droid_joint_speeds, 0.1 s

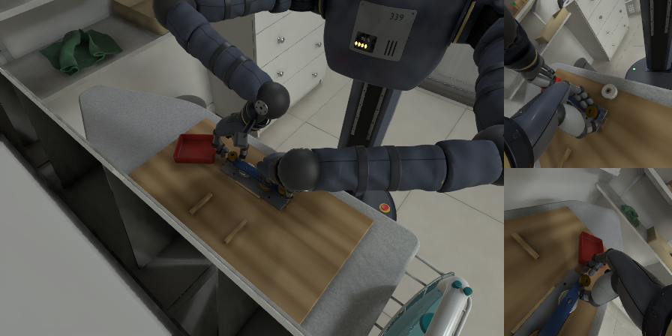R joints 96 36 -111 115 78 -108 165, 445 -218 934, 0 0 -100, 7 -100 0, 33, tips 15 23 124, 24 71 125, 6 71 126, -10 40 66, -21 39 60. L joints 81 12 -89 74 118 -75 -76, 474 -57 934, 0 0 -100, 67 74 0, 33, tips 15 -23 124, 24 -71 125, 7 -71 125, -10 -40 66, -22 -39 59. Torso joints 700. Base. Camera 859 129 1536, -52 -36 -78, -52 85 -5

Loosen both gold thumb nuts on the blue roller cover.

[0.00, -0.02, -0.08, 0.00, -0.04, 0.07, 0.00, 0.68, 0.000, 0.030, 0.005, 0.000, -0.035, 0.005, 0.000, -0.025, 0.005, 0.000, 0.000, 0.000, 0.000, 0.000, 0.000, -0.04, 0.01, -0.02, 0.02, -0.03, 0.06, 0.02, 0.68, -0.001, -0.033, 0.005, 0.000, 0.025, 0.000, 0.000, 0.022, 0.005, 0.000, 0.000, 0.000, 0.000, 0.000, 0.000, 0.025, 0.000, 0.000, 0.00]
